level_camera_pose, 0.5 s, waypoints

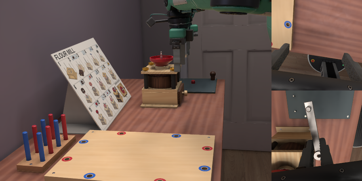R 209 259 1556, 1 100 0, 100 -1 -7, 13. L 133 227 1132, 0 100 0, 25 0 97, 108. Base. Camera 1253, -1 26 96, 100 6 0
R552565639501600500600499493013 L533557533500600500525500597108 B500500500

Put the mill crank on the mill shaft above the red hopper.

R530551627500600500598500479000
